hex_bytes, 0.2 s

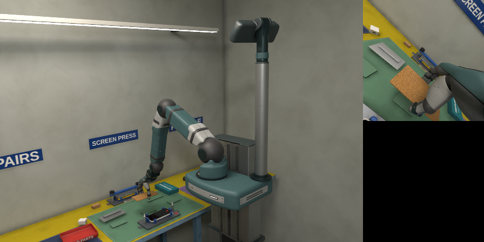R -247 753 1629, -1 100 1, -65 -2 76, 65, tips 16 7 124, 21 87 125, 4 87 125. Base. Camera 871, -1 19 98, 100 4 0

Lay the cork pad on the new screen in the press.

7E16E97FF8077E180378E800800800800800800800800800800800800
